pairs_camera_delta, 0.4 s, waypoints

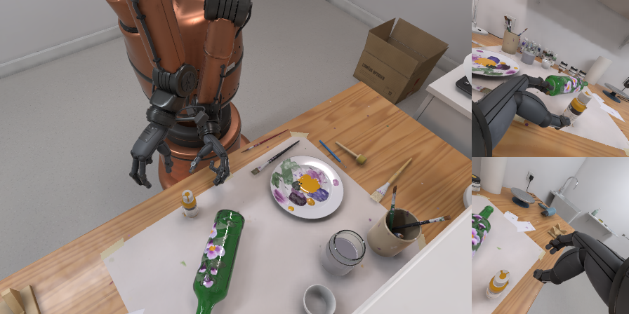R -173 41 667, 9 81 58, -69 47 -55, 45, tips 12 11 104, 20 68 105, 5 68 105, -8 34 55. L -80 47 783, -45 85 -28, -89 -38 27, 61, tips 13 -3 105, 20 -76 105, 5 -76 105, -8 -34 55. Camera 1490, 0 -58 -82

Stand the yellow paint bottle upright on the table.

R: position x=+0 y=+0 z=+0 rotation rx=+0.0 ry=+0.0 rz=+0.1 grip=+1 thumb thumb_x=+0 thumb_y=+0 thumb_z=+0 index index_x=+0 index_y=+0 index_z=+0 middle middle_x=+0 middle_y=+0 middle_z=+0 ring ring_x=+0 ring_y=+0 ring_z=-1 | L: position x=+9 y=-24 z=-6 rotation rx=-0.1 ry=+0.0 rz=+0.0 grip=+1 thumb thumb_x=+0 thumb_y=+0 thumb_z=+0 index index_x=+0 index_y=+0 index_z=+0 middle middle_x=+1 middle_y=-1 middle_z=+0 ring ring_x=+0 ring_y=+0 ring_z=+0
